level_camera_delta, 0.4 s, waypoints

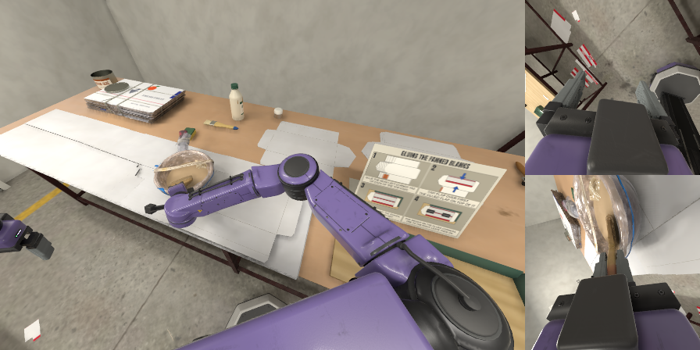R -312 553 390, -41 55 72, 27 83 -48, 17. L -577 435 119, -33 94 -8, 91 34 23, 94. Base. Head -17 50. Camera 1543, 0 77 64, 100 0 0

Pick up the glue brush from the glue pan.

R515447480497504498483 L500500500 B500500500
